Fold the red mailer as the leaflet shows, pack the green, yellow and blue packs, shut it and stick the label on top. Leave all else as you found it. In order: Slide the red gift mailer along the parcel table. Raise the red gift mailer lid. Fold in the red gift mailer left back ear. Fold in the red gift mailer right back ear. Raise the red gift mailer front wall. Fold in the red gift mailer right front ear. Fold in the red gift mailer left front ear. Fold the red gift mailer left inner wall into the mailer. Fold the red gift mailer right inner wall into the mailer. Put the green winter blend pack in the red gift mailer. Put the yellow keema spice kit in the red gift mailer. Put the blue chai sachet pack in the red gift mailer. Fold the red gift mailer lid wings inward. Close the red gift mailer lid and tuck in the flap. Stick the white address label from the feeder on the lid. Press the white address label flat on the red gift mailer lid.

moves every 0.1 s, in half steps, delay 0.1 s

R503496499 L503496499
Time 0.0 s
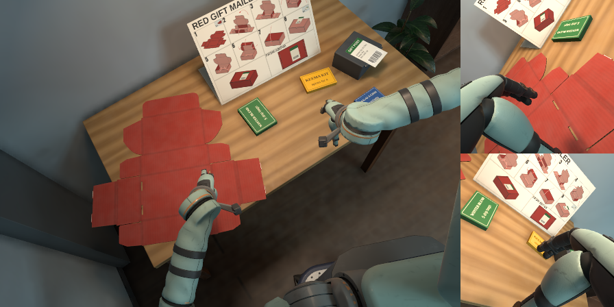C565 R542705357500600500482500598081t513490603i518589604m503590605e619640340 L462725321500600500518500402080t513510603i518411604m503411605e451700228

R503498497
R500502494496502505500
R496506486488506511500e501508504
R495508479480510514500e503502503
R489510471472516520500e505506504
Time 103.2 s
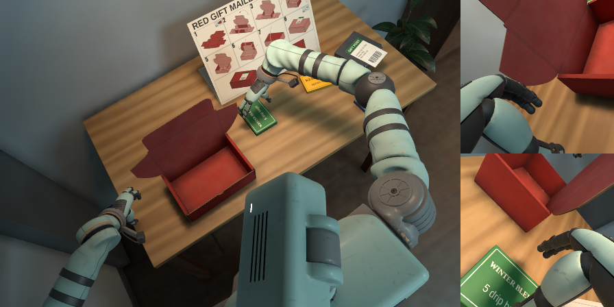C565 R494741397500600500415500447081t513487602i518593603m504592604e568683367 L410723311499600507504507400052t512493604i517429605m503428605e391676213

Rt498485489i500515488m500516488
Rt500491492m500512491
Rt501495495
hold
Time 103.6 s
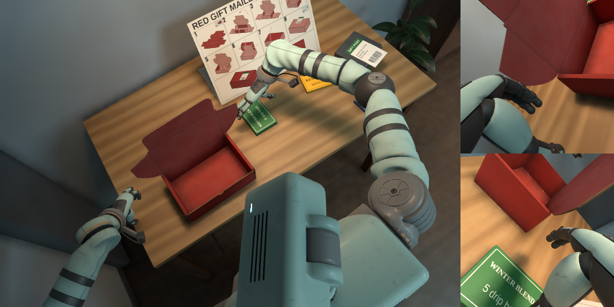C565 R494741397500600500415500447081t512470590i518610590m504610591e568683367 L410723311499600507504507400052t512493604i517429605m503428605e391676213

hold
R503502499t500501501i500499500m500499500
R504506501t500503502i500497502m500498501
R503508503500498500500t500502502i500498502m500498502
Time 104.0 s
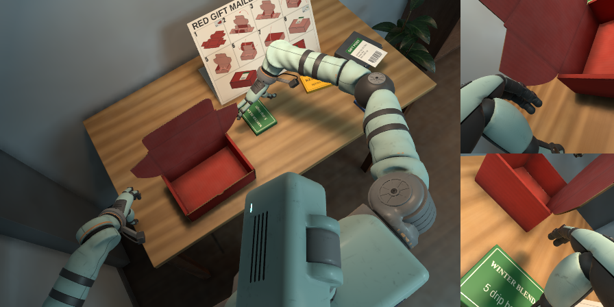C565 R494742398500600500415500447081t513471590i518608590m504610591e567684367 L410723311499600507504507400052t512493604i517429605m503428605e391676213

R503510503t500504504i500496504m500496504
R503510503m500496504
R503510503i500495504m500495504
R503512503t500502501i500495504m500495504
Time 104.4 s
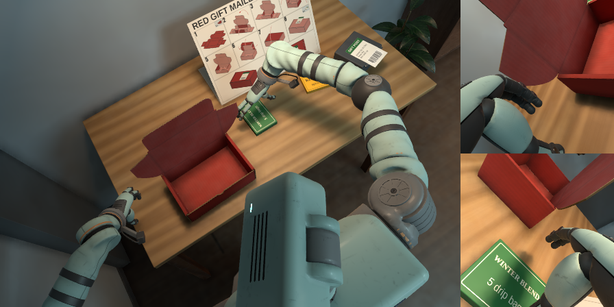C565 R494745399500600500416500446081t513474594i518605594m504605596e566686367 L410723311499600507504507400052t512493604i517429605m503428605e391676213

R503518503t500504503i500495504m500495504
R504528501t500508505i500495504m500495504
R502536501t500504503i500494504m500494504
R503540499t500506504m500496502
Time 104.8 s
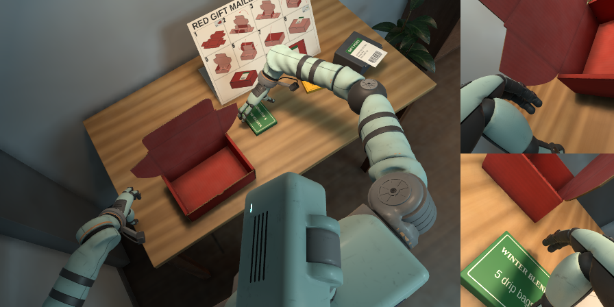C565 R494751400500600500415500447081t513480598i517598599m504599601e563690366 L410723311499600507504507400052t512493604i517429605m503428605e391676213

R501536498t500501500i500495502
R501520498t500497498i500498501m500497501e484508497
Rt500501500m500498501
Rt500503501
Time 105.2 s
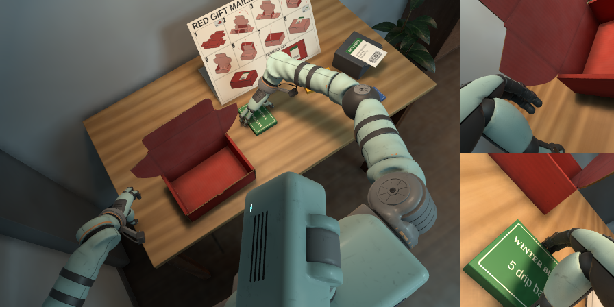C565 R494757400500600500415500447081t513480598i517595601m504595602e561692365 L410723311499600507504507400052t512493604i517429605m503428605e391676213

Rt500504502i500497502m500497502
Rt500503502
Rt500503502
Rt500501500i500496501m500500499
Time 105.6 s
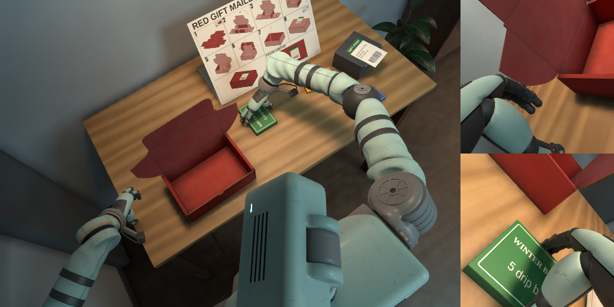C565 R494757400500600500415500447081t513485601i517592603m504592604e561692365 L410723311499600507504507400052t512493604i517429605m503428605e391676213

Rt500504501i500495502m500499500
Rt500507502i500494502m500498500
Ri500495502
Rt500502501m500498501
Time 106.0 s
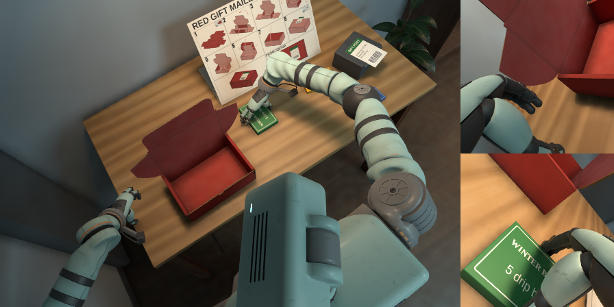C565 R494757400500600500415500447081t512490602i517588605m504591604e561692365 L410723311499600507504507400052t512493604i517429605m503428605e391676213

Rt500504501i500495502m500496502
R503498499t500505502i500494502
Rt500506502i500492502m500496501
Ri500493502
Rt501507502
